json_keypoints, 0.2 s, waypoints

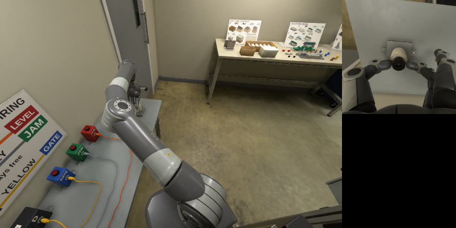R 772 65 83, 0 0 -100, -86 50 0, 35, tips 0 -31 158, 30 98 175, 0 27 161, -30 95 176. Base. Camera 13 125 750, 63 -27 -73, -40 -92 0
{"arm": {"points": [772.3, 66.0, 203.0, 795.8, 51.6, 83.1, 748.3, 79.3, 83.0], "thumb": [0.0, -30.9, 157.9], "index": [30.3, 98.3, 175.2], "middle": [0.0, 27.4, 160.6], "ring": [-30.3, 95.2, 176.3]}, "base": [0.0, 0.0, 0.000]}

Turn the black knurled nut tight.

{"arm": {"points": [771.9, 65.4, 203.1, 800.7, 62.0, 83.1, 743.1, 67.5, 83.0], "thumb": [0.0, -31.8, 158.0], "index": [30.3, 113.3, 166.2], "middle": [0.0, 29.3, 160.5], "ring": [-30.3, 113.8, 165.8]}, "base": [0.2, 0.0, 0.000]}
